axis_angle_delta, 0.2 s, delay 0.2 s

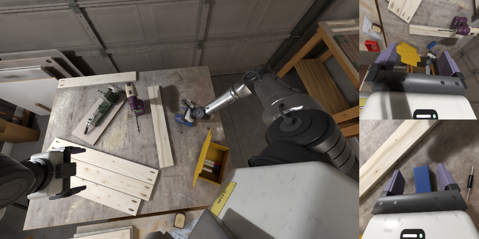R 412 -345 970, 71 20 -67, 27 -96 0, 74. L 435 128 1390, 1 -16 -99, 74 -66 11, 94. Base. Head -52 69. Camera 194 -44 1818, 22 -29 -93, -79 -62 0

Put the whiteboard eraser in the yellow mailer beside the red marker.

right position: 0.4 0.2 -4.1
left position: 0.0 0.0 0.0
